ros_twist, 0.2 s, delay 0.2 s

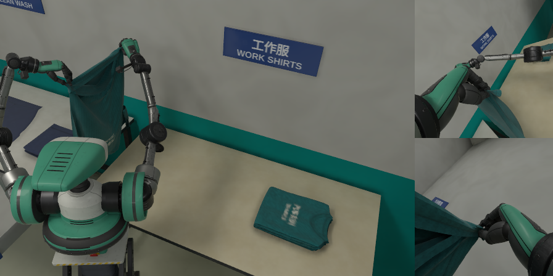R 774 -82 1499, 81 42 -41, 36 19 91, 0, tips 14 37 125, 22 53 126, 2 50 127, -13 48 122, -28 49 109. L 436 102 1500, 16 -38 -91, -35 84 -41, 0, tips 14 -39 125, 22 -51 126, 5 -49 125, -12 -47 122, -28 -49 110. Base. Camera -918 -414 2336, 76 -5 -65, -5 -100 2

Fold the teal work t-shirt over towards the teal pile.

right_twist: {linear: {x: 0.000, y: 0.000, z: 0.000}, angular: {x: 0.00, y: 0.00, z: 0.00}}
right_gripper: {position: 0.000}
right_thumb: {thumb_x: 0.000, thumb_y: 0.000, thumb_z: 0.000}
right_index: {index_x: 0.000, index_y: 0.000, index_z: 0.000}
right_middle: {middle_x: 0.000, middle_y: 0.000, middle_z: 0.000}
right_ring: {ring_x: 0.000, ring_y: 0.000, ring_z: 0.000}
right_little: {little_x: 0.000, little_y: 0.000, little_z: 0.000}
left_twist: {linear: {x: 0.000, y: 0.000, z: 0.000}, angular: {x: 0.00, y: 0.00, z: 0.00}}
left_gripper: {position: 0.000}
left_thumb: {thumb_x: 0.000, thumb_y: 0.000, thumb_z: 0.000}
left_index: {index_x: 0.000, index_y: 0.000, index_z: 0.000}
left_middle: {middle_x: 0.000, middle_y: 0.000, middle_z: 0.000}
left_ring: {ring_x: 0.000, ring_y: 0.000, ring_z: 0.000}
left_little: {little_x: 0.000, little_y: 0.000, little_z: 0.000}
cmd_vel: {linear: {x: -0.001, y: -0.002}, angular: {z: 0.00}}
